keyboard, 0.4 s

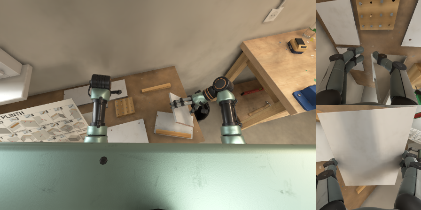R 132 659 281, -67 72 -17, -73 -68 -3, 126, tips 0 -81 142, 12 81 142, -12 81 143. L -301 681 350, -28 95 14, 12 19 -97, 19, tips 0 19 146, 12 -18 146, -12 -18 146. Base. Camera 830, 0 91 42, 100 0 0

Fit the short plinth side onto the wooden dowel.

R> a20 r14 w3 k10 e9 j8
